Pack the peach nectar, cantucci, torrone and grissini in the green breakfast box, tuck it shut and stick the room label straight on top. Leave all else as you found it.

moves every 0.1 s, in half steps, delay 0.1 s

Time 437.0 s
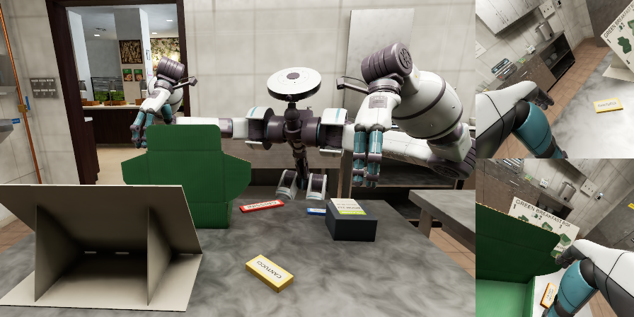C516 R429547470500600501455501411119t521486652i530630654m506630655e405553585 L566550392500600500545500589119t522514652i530370654m506370654e666560449

hold
R500496500 L500498500
R500490500e501496498 L499490502e492502498
R499480502e503488497 L499480502e486500496
R499470502e505478497 L499470502e484490498
R501462502e505470497 L502462501e485480500
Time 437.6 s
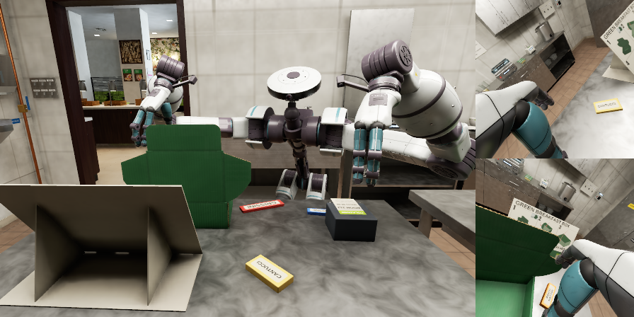C516 R429545470500600501455501411119t521486652i530630654m506630655e405552584 L566548392500600500545500589119t522514652i530370654m506370654e665560449

R502454501e504460499 L501452502e487470501
R502446501e505458495 L500448500e482468497
R500450500e505462495 L500450500e484470498
R500456500e505466497 L500456500e487472501
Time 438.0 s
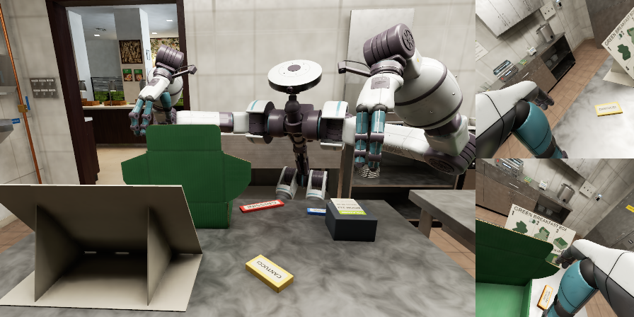C516 R429536471500600501455501411119t521486652i530630654m506630655e406544583 L566539392500600500545500589119t522514652i530370654m506370654e662555449

R500458500e504462501 L500458500498500499500e491468502
R500458500e504462501 L498458499e491466502
R500456500e504460501 L500456500e491464502
R500454500498500501500e504458501 L500454500e491462502
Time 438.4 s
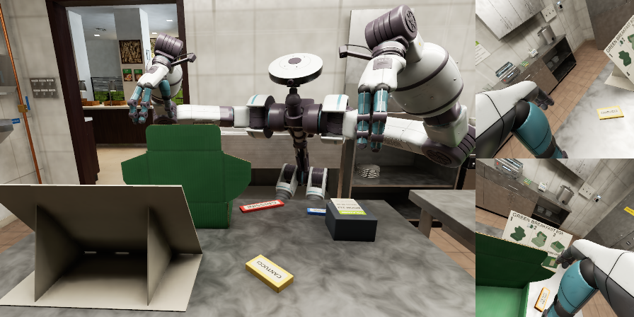C516 R429527471500600501455501411119t521486652i530630654m506630655e407536583 L566530392500600500545501589119t522514652i530370654m506370654e660548449

R500458500e503460503 L500460500e493464502
R500460500e504462501 L500458500e493464502
R500458500e504458501 L500456500e493464502
R500458500e504458501 L500458500e495464503
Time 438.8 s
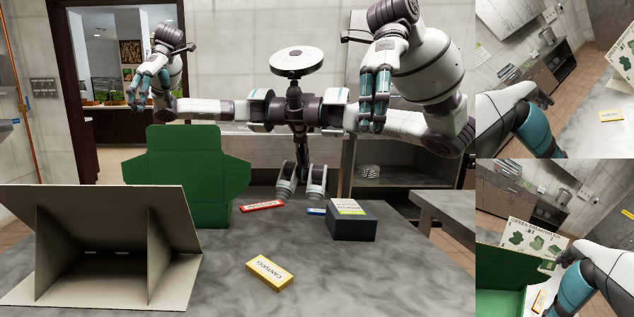C516 R429519471500600500455500411119t521486652i530630654m506630655e408529583 L566521392500600499545501589119t522514652i530370654m506370654e658541449

R500460500e504460501 L502462501e495466503
R500462500e504462501 L502462501e497466503
R502464501e504462501 L500462500e495468503
R502466501e503466503 L499466502e495470503
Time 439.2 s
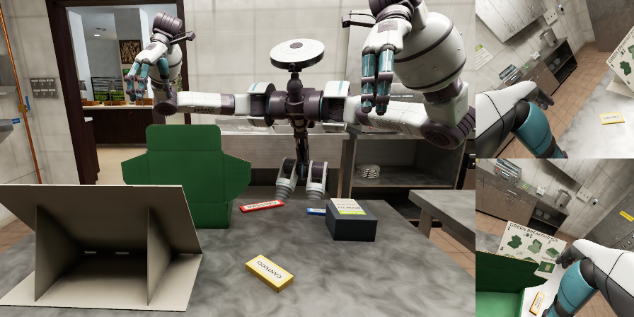C516 R429510471499600500455499411119t521486652i530630654m506630655e409520583 L566513392499600499545501589119t522514652i530370654m506370654e657534450

R500464500e503464503 L498464501e497468505
R499456502e505456505 L500458500e497462505
R499454502e505454505 L500454500e495460505
R499460502e505458505 L501458502e497464505
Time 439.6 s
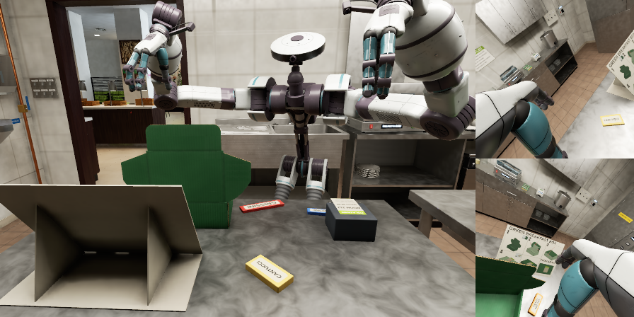C516 R430503471499600500455499411119t521486652i530630654m506630655e410513584 L566505392499600499545501589119t522514652i530370654m506370654e656527451

R500462500e505462503 L499460502e498464508
R500456500e507454506 L500458500e497460510
R502450501e508446508 L500450500499500502500e497454512
R501448502e509442513 L502448501e499450512
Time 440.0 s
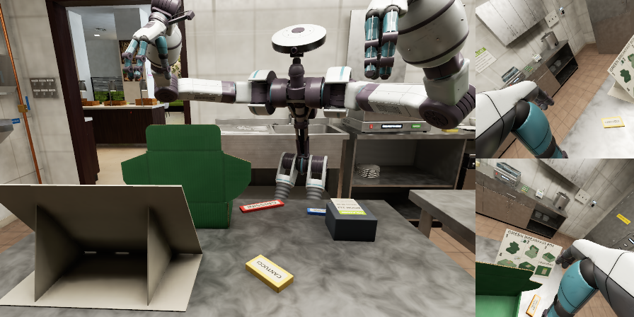C516 R429494471499600500455499411119t521486652i530630654m506630655e411504584 L566497392499600499545501589119t522514652i530370654m506370654e655519452

R501454502e509446513 L501452502e498452514
R500452500e511446513 L499454502e496452515
R501454498e513444514 L498454499e493450517
R501454498e515442514 L501456498e495450519
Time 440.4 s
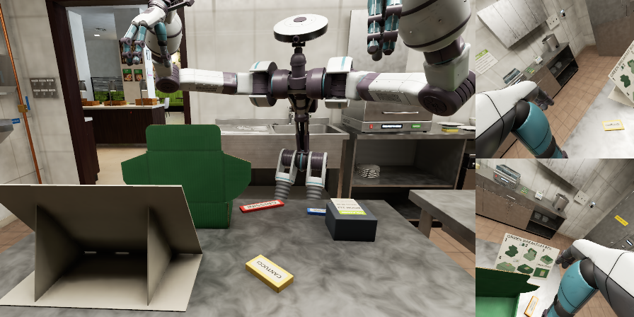C516 R430484471499600500455499411119t521486652i530630654m506630655e413492587 L566487393499600499545501589119t522514652i530370654m506370654e654509454

R500466500e514448516 L501466498e494456521
R499474498e516452519 L499474498e496462524
R499486498500500500500e514464516 L499486498501500498500e494472521
R497498495e511480507 L497500497e491490512
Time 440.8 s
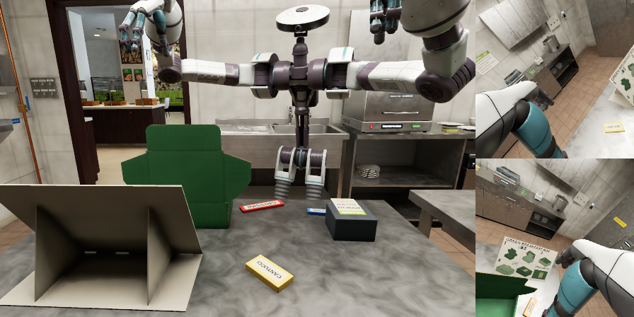C516 R430476471499600500455500411119t521486652i530630654m506630655e416481589 L566479392499600499545501589119t522514652i530370654m506370654e653500459

R497510495502500499500 L497512495e489506503
R497508495 L497510495
L499496498500500500500
hold
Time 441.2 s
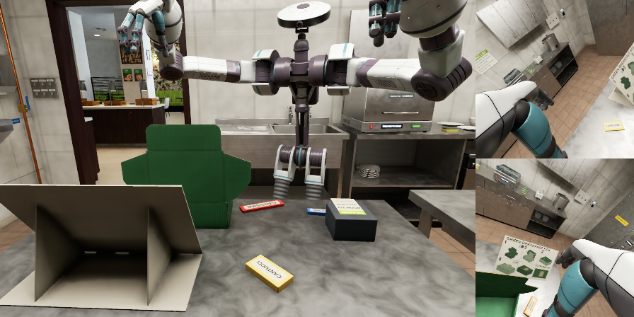C516 R429478470500600502455502411119t521486652i530630654m506630655e417479590 L566481391500600500545500589119t522514652i530370654m506370654e652500460

hold
hold
L502496501 B500499501
L501498498 B501496502
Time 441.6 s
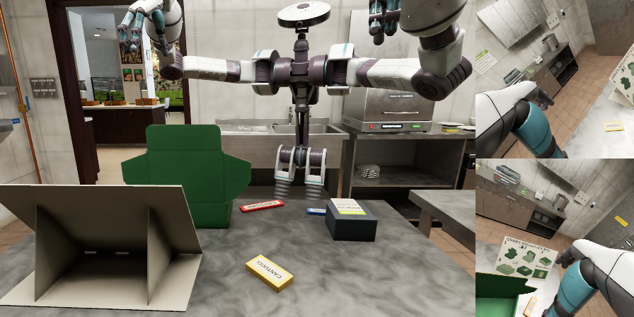C516 R429477471500600501455501411119t521486652i530630654m506630655e417479590 L566480392500600500545500589119t522514652i530370654m506370654e651499460

B502493505
B502489507
B503485510
B503481512
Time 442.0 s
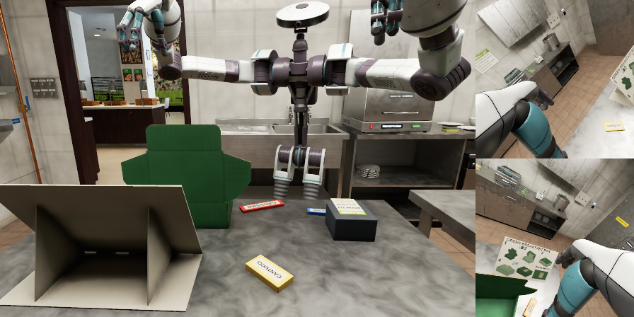C516 R429477469500600501456501410119t521486652i530630654m506630655e415479589 L566480392500600500544500590119t522514652i530370654m506370654e651499462

B504477514
B505474516
B506471518
B507469520
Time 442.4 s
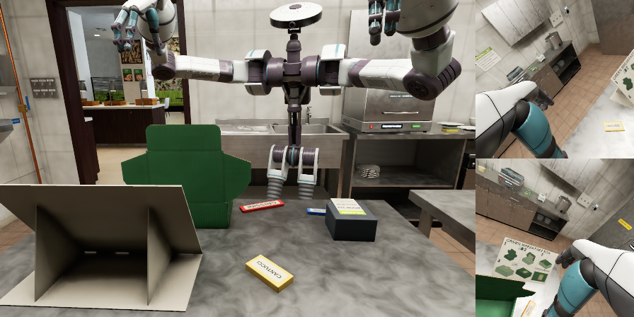C516 R425477466500600501460501408119t521486652i530630654m506630655e407479585 L566480394500600500541500591119t522514652i530370654m506370654e647499467

B507466521
B508464523
B508462524
B508460525
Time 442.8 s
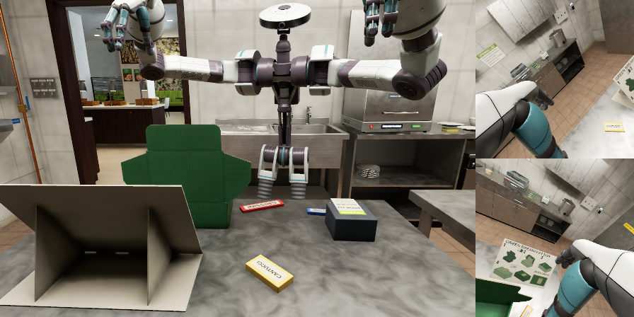C516 R420477460500600501465501406119t521486652i530630654m506630655e396479578 L565480397500600500535500594119t522514652i530370654m506370654e642499474

B508459526
B509458527
B509458527
R501500498 B509458526
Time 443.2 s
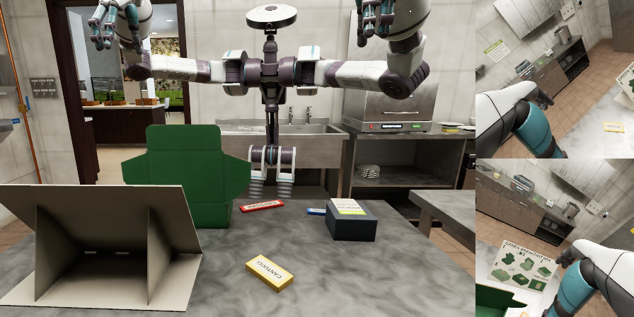C516 R415477453500600501472501404119t521486652i530630654m506630655e382479569 L564480400500600500528500596119t522514652i530370654m506370654e635499483

B509459526
B509459526
B509460526
B508461525
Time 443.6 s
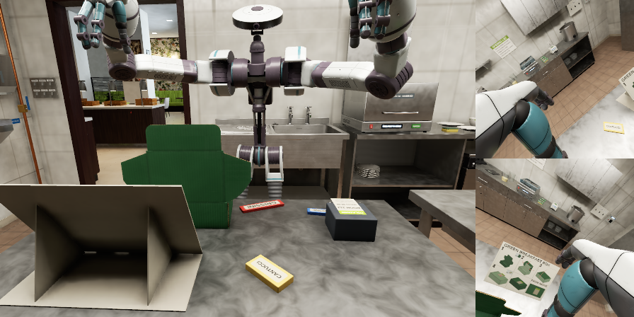C516 R410477445500600501479501402119t521486652i530630654m506630655e368479558 L562480403500600500521500598119t522514652i530370654m506370654e628499491

B508463524
B507465522
B507467521
B506470519
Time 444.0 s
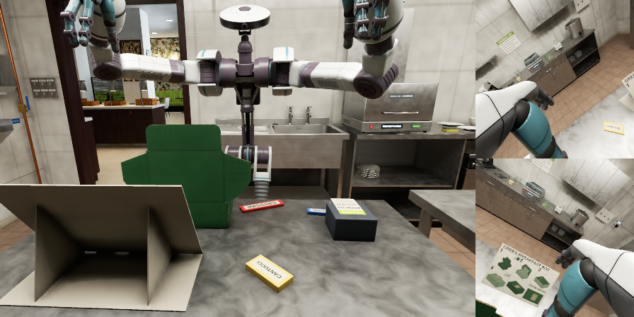C516 R406477438500600501486501401119t521486652i530630654m506630655e357479548 L561480406500600500514500599119t522514652i530370654m506370654e620499498

B505473517
B505476515
B504479513
B503483511
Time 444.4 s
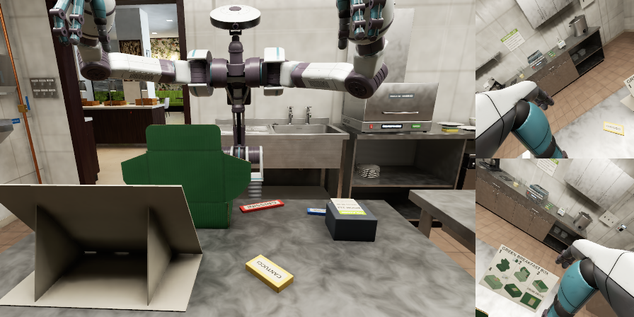C516 R403477432500600501491501400119t521486652i530630654m506630655e349479540 L559480408500600500510500600119t522514652i530370654m506370654e614499503

B502487508
B502491506
B502494504
hold
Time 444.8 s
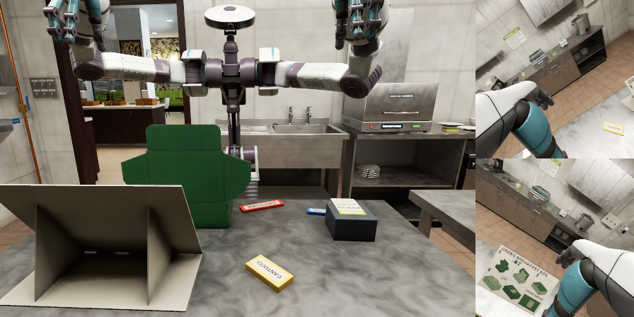C516 R402477429500600501493501400119t521486652i530630654m506630655e345479535 L559480409500600500507500600119t522514652i530370654m506370654e611499506

hold
hold
hold
hold
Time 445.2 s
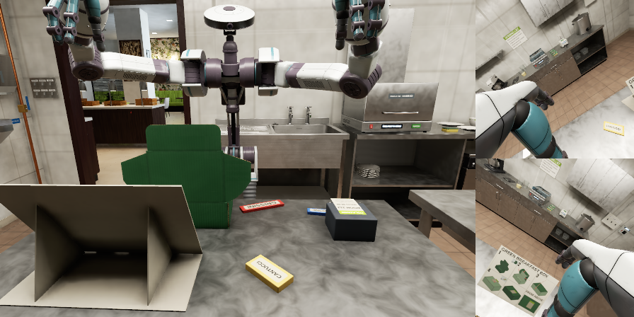C516 R402477429500600501493501400119t521486652i530630654m506630655e345479535 L559480409500600500507500600119t522514652i530370654m506370654e611499506

hold
hold
hold
hold
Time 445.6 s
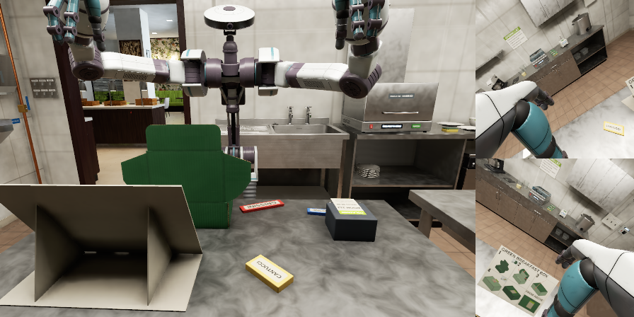C516 R402477429500600501493501400119t521486652i530630654m506630655e345479535 L559480409500600500507500600119t522514652i530370654m506370654e611499506

hold
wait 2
R502502501501500498500
R506504500502500494500
R513506499503502490500e497500503
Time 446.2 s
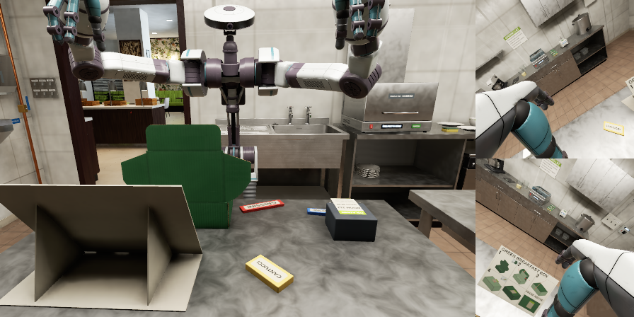C516 R403477429500600501493501400119t521486652i530630654m506630655e345479535 L559480409500600500507500600119t522514652i530370654m506370654e611499506

R516506500501502488500e497498505
R518508501502502484500e497500503
R524510504505502481500e494502507
R526514505506504477500e494502507
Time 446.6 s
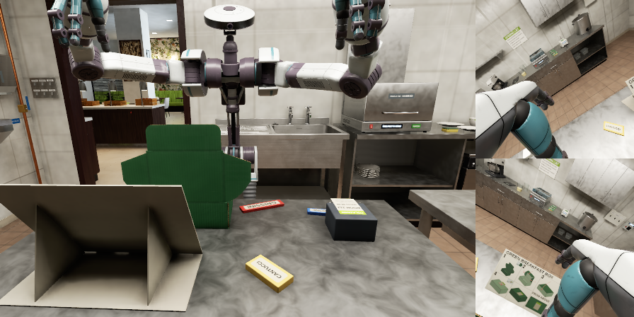C516 R406478429508600502493503400119t521486652i530630654m506630655e344479535 L559480409500600500507500600119t522514652i530370654m506370654e611499506

R530510504507504475500e494502509
R534506505508506471500e494500509
R538510506509506465500e492502508
R540508507512508462500e491504510
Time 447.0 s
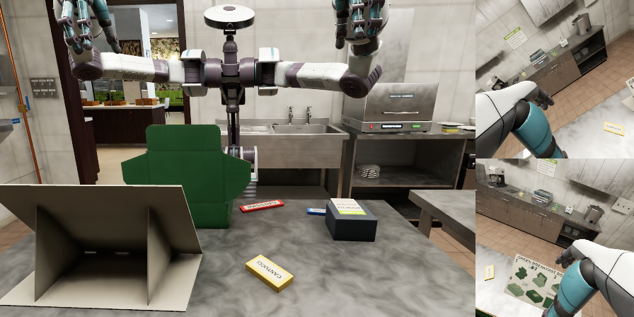C516 R413480430525597506491509401119t521486652i530630654m506630655e343479536 L559479409500600500507500600119t522514652i530370654m506370654e611499506

R542502507513510458500e491504512
R543496510516512457500e490502514
R542500511519514453500e488504513
R541494509522516450500e488506513
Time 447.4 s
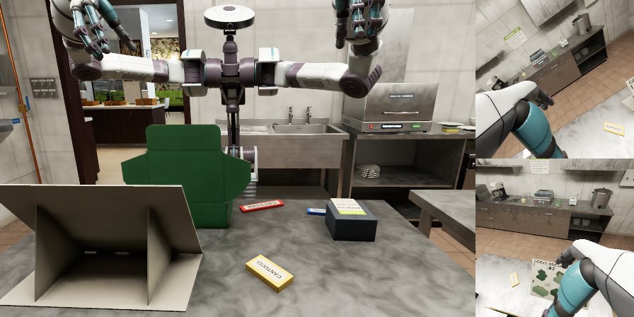C516 R422480432551585512488521403119t521486652i530630654m506630655e342480539 L559479409500600500507500600119t522514652i530370654m506370654e611499506

R540486507525518447500e490504514
R538480506528518443500e490504516
R534474505532520442500e487504517
R527472501537524440500e487506517
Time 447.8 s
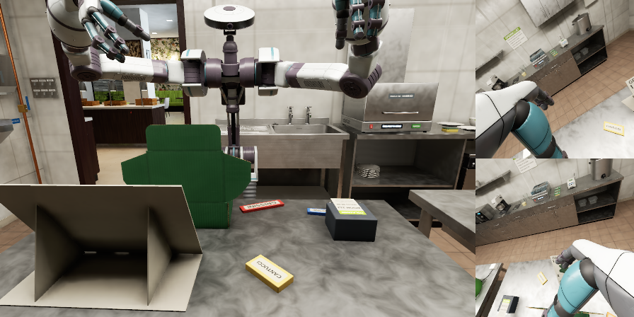C516 R432477433579560516488541409119t521486652i530630654m506630655e340480541 L559479409500600500507500600119t522514652i530370654m506370654e611499506

R518466495539526438500e487506519
R509458490542526435500e486504521
R500458485547526434500e487506519
R487460478554528432500e487508519
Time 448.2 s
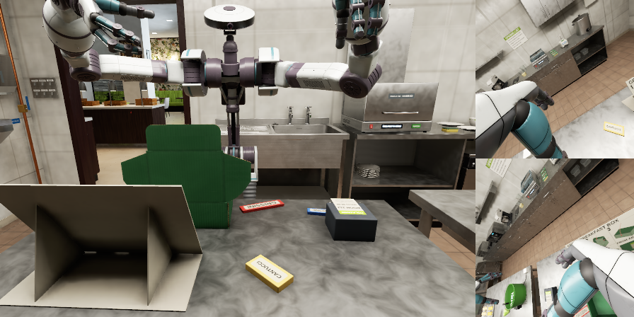C516 R437468433598518511496566425119t521486652i530630654m506630654e337481545 L559479409500600500507500600119t522514652i530370654m506370654e611499506

R477456471556530430500e486504521
R468462464558528431500e486504521
R461468460558528431500e487506519
R456472457558526431500e488504520
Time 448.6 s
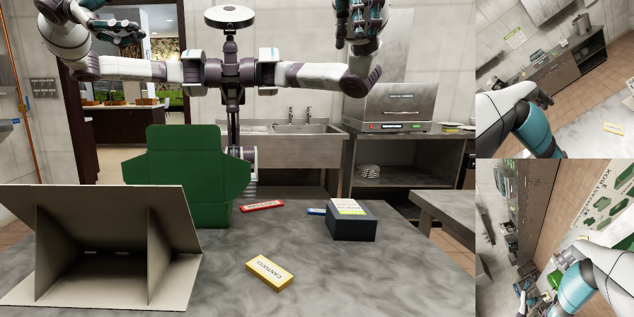C516 R433458426595470489521586453119t521486652i530630654m506630654e335482549 L559480409500600500507500600119t522514652i530370654m506370654e611499506

R456474457556526432500e488500520
R461484459553524435500e491496516
R474498460548524438500e493496511
R486502461542522445500e496490507
